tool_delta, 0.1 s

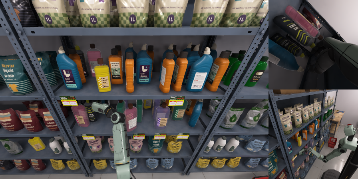R -264 492 662, -20 -5 98, -98 0 -20, 50, tips 20 22 149, 30 91 150, 9 91 149, -14 49 80. Base. Head 0 31. Camera 1513, 0 52 85, 100 0 0

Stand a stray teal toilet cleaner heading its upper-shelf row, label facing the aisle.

R501490530511501500499t500500500i500500500m500500500r500500500 B500500500
